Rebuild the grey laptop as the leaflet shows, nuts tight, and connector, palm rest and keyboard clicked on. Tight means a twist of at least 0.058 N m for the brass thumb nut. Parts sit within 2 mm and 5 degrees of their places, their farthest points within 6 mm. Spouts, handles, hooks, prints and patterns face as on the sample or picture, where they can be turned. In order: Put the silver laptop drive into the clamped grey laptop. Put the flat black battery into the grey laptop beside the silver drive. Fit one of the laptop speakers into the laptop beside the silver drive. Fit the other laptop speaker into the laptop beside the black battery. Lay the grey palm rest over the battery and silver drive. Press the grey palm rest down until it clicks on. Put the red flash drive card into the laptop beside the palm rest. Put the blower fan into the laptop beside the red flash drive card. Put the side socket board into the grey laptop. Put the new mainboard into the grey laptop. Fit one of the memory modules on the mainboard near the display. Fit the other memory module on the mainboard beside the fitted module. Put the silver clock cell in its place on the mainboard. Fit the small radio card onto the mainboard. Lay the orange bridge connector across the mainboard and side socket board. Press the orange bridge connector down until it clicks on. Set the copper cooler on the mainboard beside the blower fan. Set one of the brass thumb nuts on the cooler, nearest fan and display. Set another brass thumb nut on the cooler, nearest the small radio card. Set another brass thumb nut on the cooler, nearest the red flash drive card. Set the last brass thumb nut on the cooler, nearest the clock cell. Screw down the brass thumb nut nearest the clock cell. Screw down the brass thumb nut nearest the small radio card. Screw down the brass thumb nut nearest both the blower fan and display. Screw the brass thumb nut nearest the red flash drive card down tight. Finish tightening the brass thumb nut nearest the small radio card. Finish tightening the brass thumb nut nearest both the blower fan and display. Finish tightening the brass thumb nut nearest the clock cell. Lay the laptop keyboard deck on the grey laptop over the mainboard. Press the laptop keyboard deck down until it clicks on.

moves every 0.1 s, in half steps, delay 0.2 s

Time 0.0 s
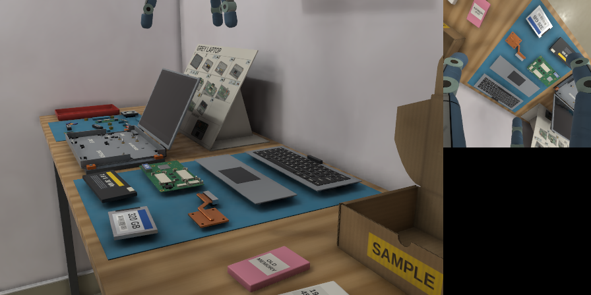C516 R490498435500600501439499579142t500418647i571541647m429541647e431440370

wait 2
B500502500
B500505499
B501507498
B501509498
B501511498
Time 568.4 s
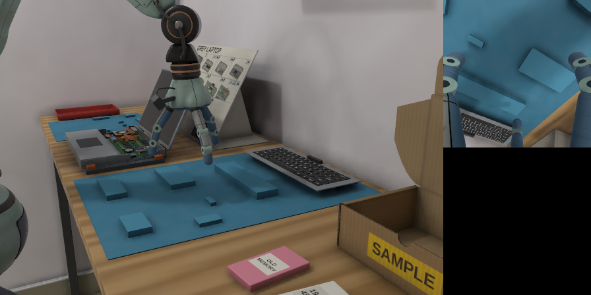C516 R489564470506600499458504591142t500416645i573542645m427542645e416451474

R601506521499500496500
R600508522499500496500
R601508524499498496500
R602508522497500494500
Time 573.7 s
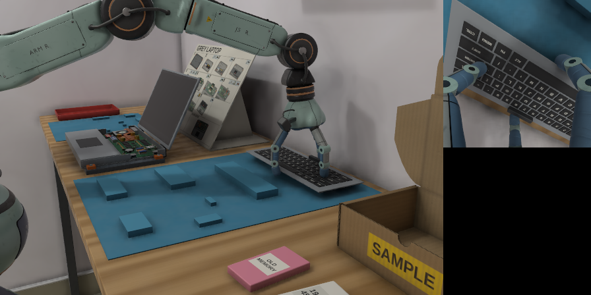C516 R546577481513599495458510590111t500445648i561529648m439529647e454495478

R499486501
R500490500
hold
hold
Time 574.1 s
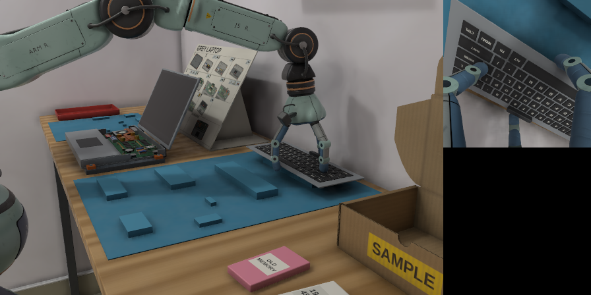C516 R546574481512599495458509590110t500445648i561529648m439528647e454494478

hold
R493496498
R485494498
R473488495
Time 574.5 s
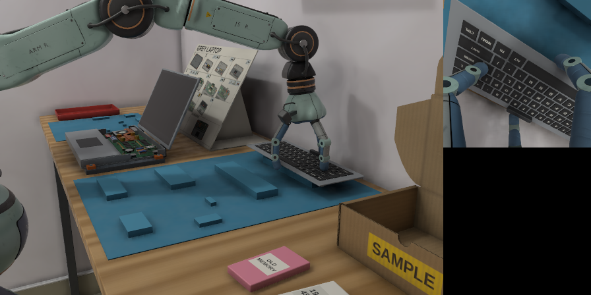C516 R546574481512599496458509590110t500445648i561529648m439528647e453493478

R462482491
R451476488
R441474486500500503500
R431472482
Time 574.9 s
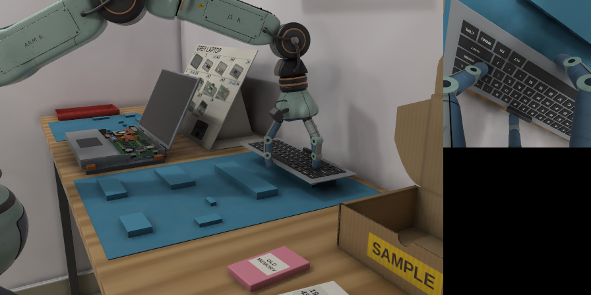C516 R540571480513599496458509590110t500446648i561529648m439528647e447482477

R422472480498500504500
R419476480
R419482480
R417488481498500504500
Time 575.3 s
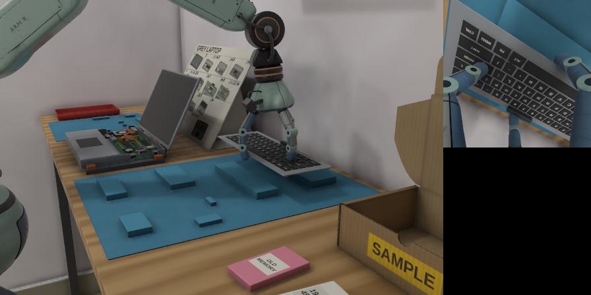C516 R524565476511599495458509590110t500446648i561529648m439528647e435466476

R416492480
R416496480
R414498478498500504500
R413498480
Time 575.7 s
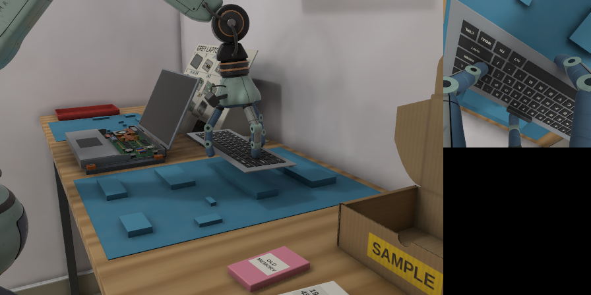C516 R506563472510599494458510590110t500446648i561529648m439528647e422455475

R416498483
R418500488498500504500
R425500499
R430500513498500504500
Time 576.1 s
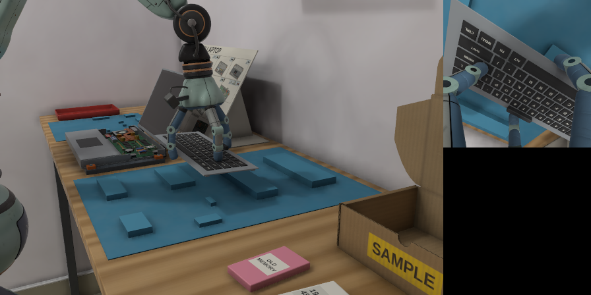C516 R487563467509599493458510590110t500446648i561529648m439528647e410448474

R437498526
R445498540
R453500555497500503500
R456500568
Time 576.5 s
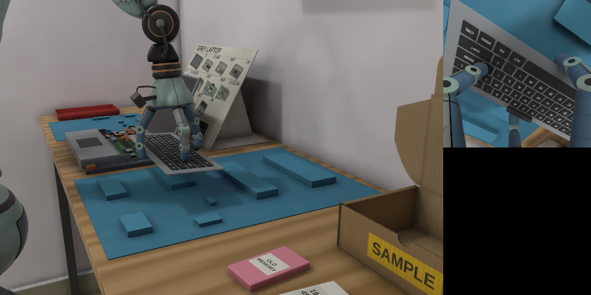C516 R472563471507599492458510590110t500446648i561529648m439528647e400443476

R462498576500500503500
R464498579500500503500
R464500579500500503500
R463500581
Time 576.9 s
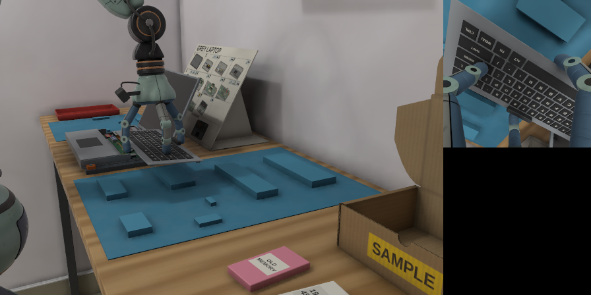C516 R462563486506599490458512590110t500446648i561529648m439528647e395442478

R463498581500500503500
R464500579
R466502578501500504500
R464502579
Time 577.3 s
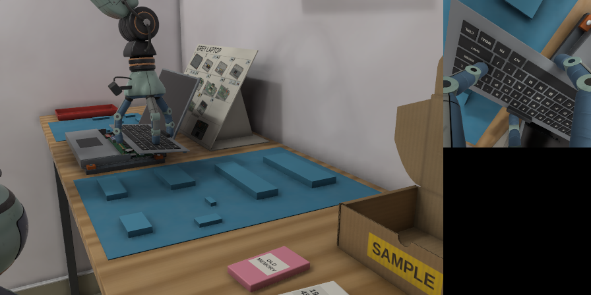C516 R454563504505599489457512590110t500446648i561529648m439528647e394442481

R466502581500500503500
R466504578
R466506575
R471508565500500503500
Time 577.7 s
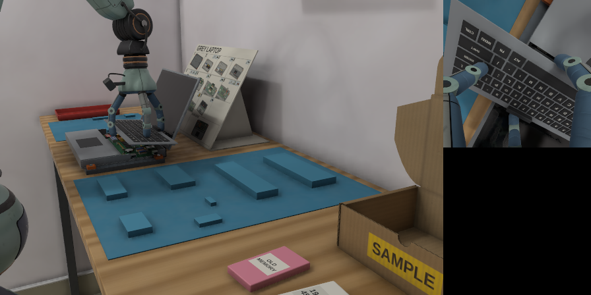C516 R446564522503599488457512590110t500446648i561529648m439528647e396444486

R477508554
R483508540
R486506529
R492506518
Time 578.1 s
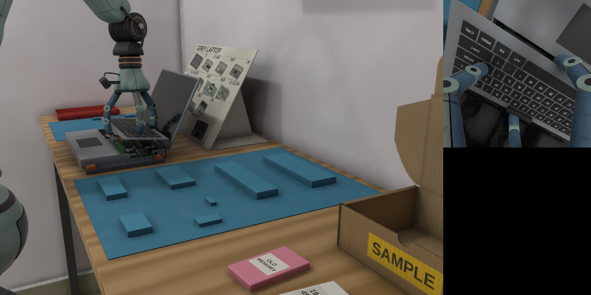C516 R440566535502599487457513589110t500446648i561529648m439528647e398446493

R495506510
hold
R500498500501500501500
hold
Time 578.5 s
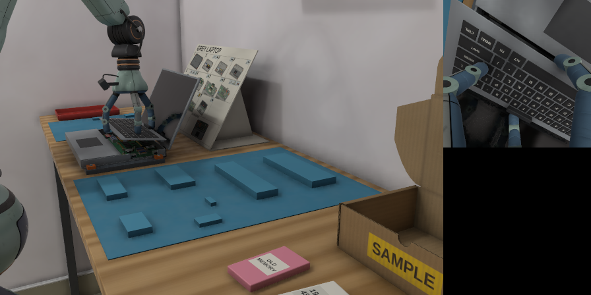C516 R438567539501599487457512589110t500446648i561529648m439528647e399447494

hold
R500500500
R499504501
R499508501500498500500
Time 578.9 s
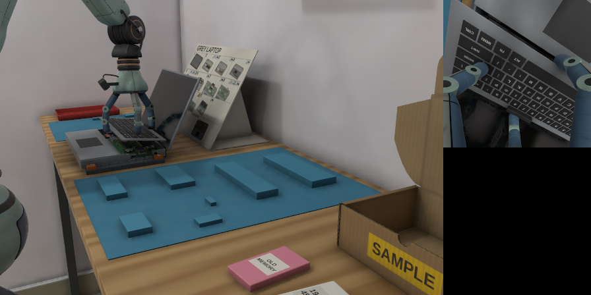C516 R438567539501599488457512590110t500446648i561529648m439528647e399447494

R500508503
R501508501
R500510500
R500510500
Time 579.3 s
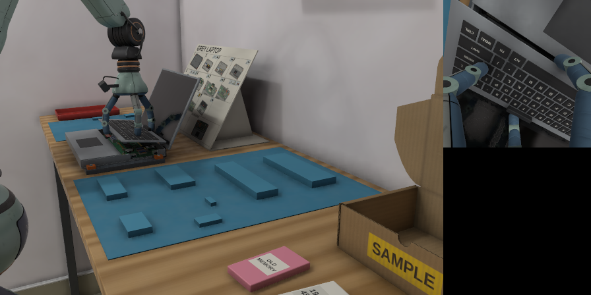C516 R438569539501599487456512589110t500446648i561529648m439528647e400447495

R500508500
R500508500
R500508500
R501496501
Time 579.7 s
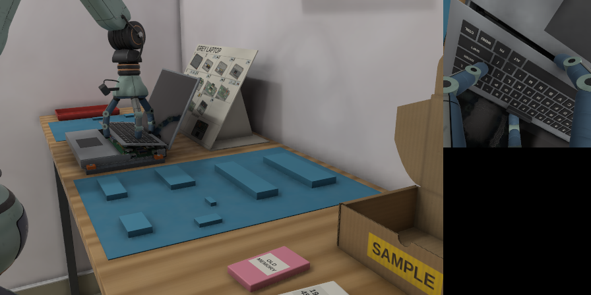C516 R438571539501599488456512589110t500446648i562528648m439528647e400448496

hold
hold
hold
hold
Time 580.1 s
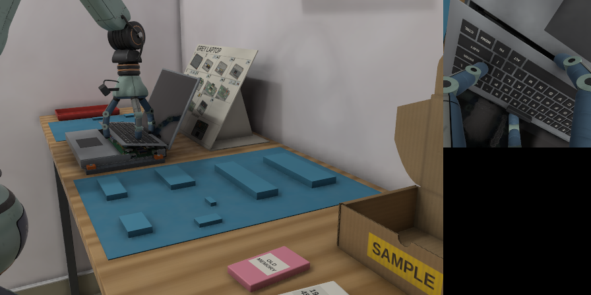C516 R438570539501599488456512589110t500446648i562528648m440527647e400448496

hold
R500500497t500499501i483494502m516494502
Rt500492501i490498502m509499502
R501500499t500483499i501504500m498505500
R501500499t500481498i505508499m493509499
R503500497i505508499m492510499
R503500497i503507499m492510498
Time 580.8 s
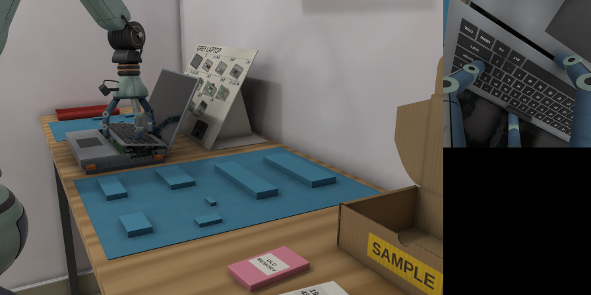C516 R438570539501599488456512589120t500434648i564530648m439528648e400448496

R503496500i500505499m491511497
R501490501t500507500i494500500m499504498
R500488503t500516500i489495500m505497498
R497488506501500501500t500513500i489494500m507494499
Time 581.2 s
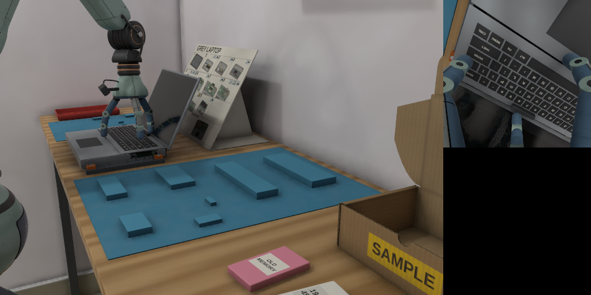C516 R439570538501599488456512589134t500425647i567538646m439537648e400447495

R493492507504500502500i490494500m508494500
R490500510506500500500t500503500i490494500m510494500
R491504511506502500500t500502500i490494500m510494500
R491504511506502500500t500504500i491495500m509494500
